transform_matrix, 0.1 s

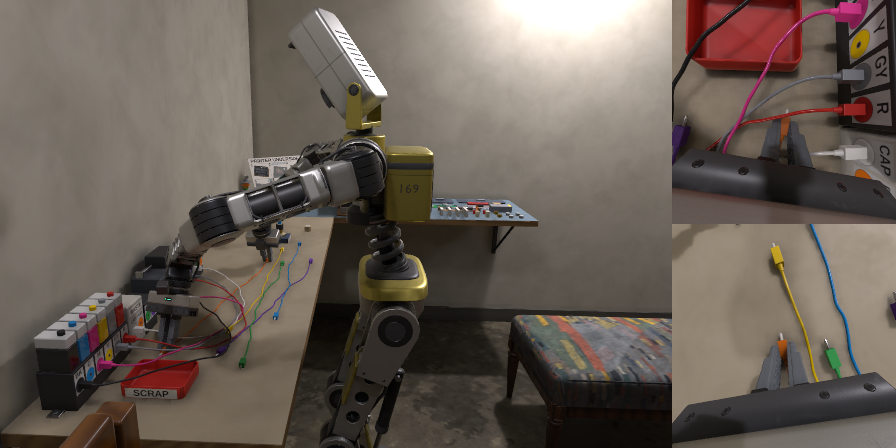R 377 -425 17, -4 -42 -91, -100 10 0, 11. L 491 212 17, 9 41 -91, 98 -22 0, 11. Base. Camera 44 1190 579, 5 -96 -26, -100 -6 1
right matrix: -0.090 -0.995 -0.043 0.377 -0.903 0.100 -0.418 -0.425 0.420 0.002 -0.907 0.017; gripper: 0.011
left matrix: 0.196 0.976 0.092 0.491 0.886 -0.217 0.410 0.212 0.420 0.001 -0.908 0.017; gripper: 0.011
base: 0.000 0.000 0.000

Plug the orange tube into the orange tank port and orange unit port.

right matrix: -0.082 -0.996 -0.039 0.378 -0.904 0.091 -0.418 -0.424 0.420 0.001 -0.907 0.030; gripper: 0.000
left matrix: 0.212 0.972 0.099 0.486 0.883 -0.234 0.408 0.208 0.420 0.001 -0.908 0.034; gripper: 0.000
